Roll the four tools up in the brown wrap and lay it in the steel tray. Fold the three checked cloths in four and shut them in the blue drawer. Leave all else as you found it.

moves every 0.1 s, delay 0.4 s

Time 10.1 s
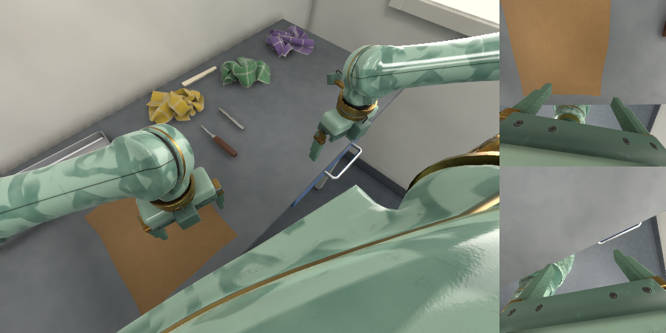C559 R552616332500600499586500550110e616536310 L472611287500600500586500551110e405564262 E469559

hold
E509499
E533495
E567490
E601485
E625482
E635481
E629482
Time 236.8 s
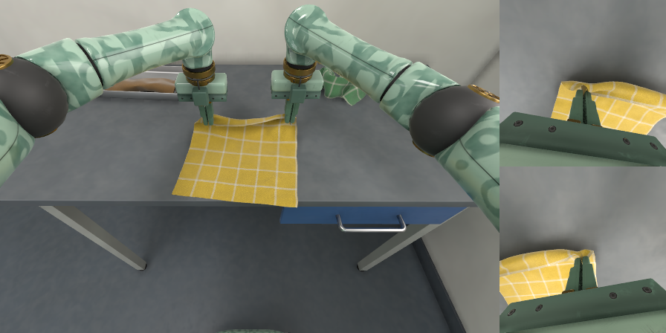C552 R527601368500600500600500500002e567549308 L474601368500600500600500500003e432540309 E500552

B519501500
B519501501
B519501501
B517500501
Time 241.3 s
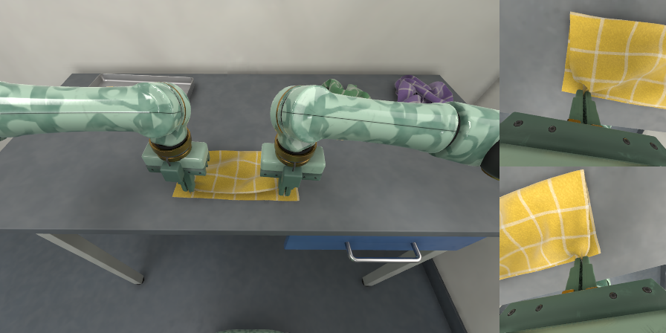C552 R520609316500600500600500492002e591554301 L466608321500600500600500492003e400540298 E500552

hold
hold
R501500500500500500510 L500499500501500500509
R501500500500500500522 L499499500501500500521
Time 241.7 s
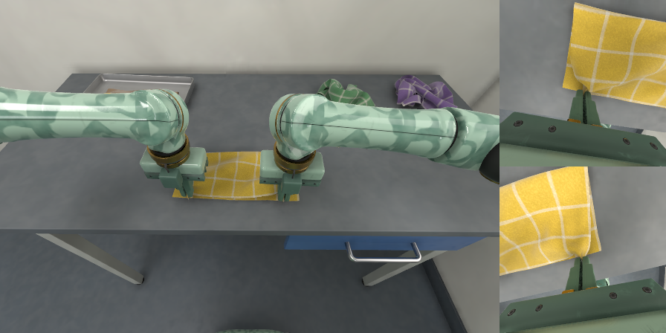C552 R519610314500600500600500494002e591555300 L466610319500600500600500494003e398541297 E500552

R502499499 L497499499
R503498499500500500504 L497498499500500500504
R502497500 L498497499
R502494500500500500505 L498494500500500500506
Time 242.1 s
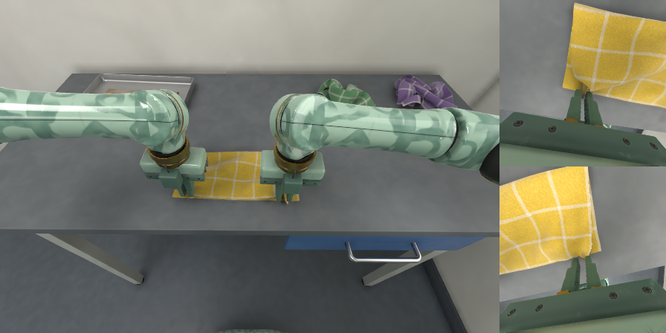C552 R520610314500600500600500495024e591556300 L466609319500600500600500494022e398541297 E500552

R504485501e504493500 L496486501
R506476502500500500506 L494477501500500500506
R507471502 L493472502
R507470503500500500506 L493472502500500500505
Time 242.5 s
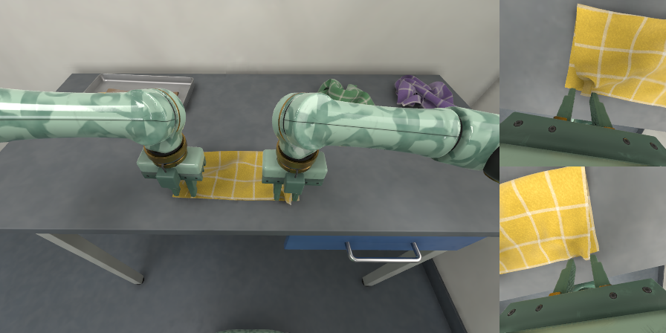C552 R520609314500600500600500495033e592555300 L465609319500600500600500494034e397541297 E500552

R507471503 L493472502
R507473503 L494474502
R505482501 L497483501
hold
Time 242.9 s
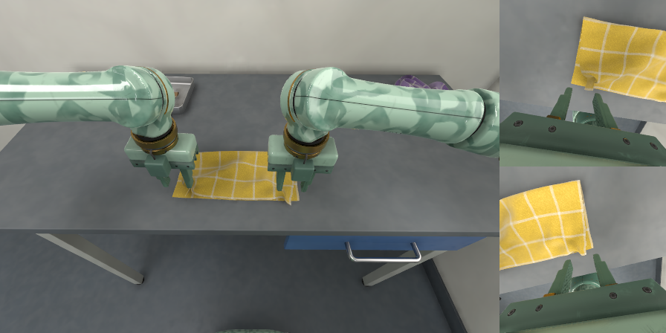C552 R523600315500600500600500495045e594550300 L462599320500600501600500494045e395535295 E500552

hold
hold
R505500502 L499510495507499500500
R511500505 L499520490514500500500
